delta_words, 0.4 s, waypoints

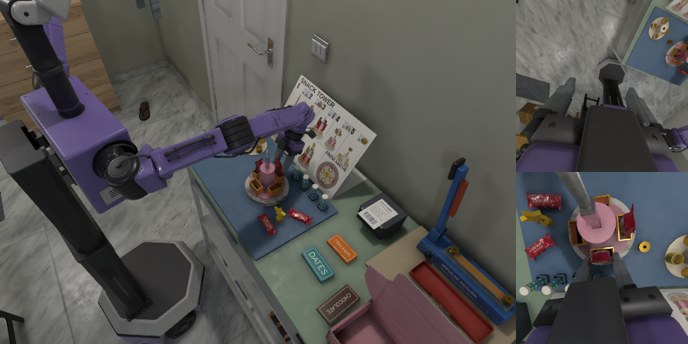R 82 945 842, -30 93 -23, -62 0 79, 38. L -371 513 1158, 0 100 0, 67 0 -74, 94. Base. Camera 1056, 0 76 65, 100 0 0

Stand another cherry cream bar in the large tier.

R down 11 ccw 2 close 10 L right 0 B500500500
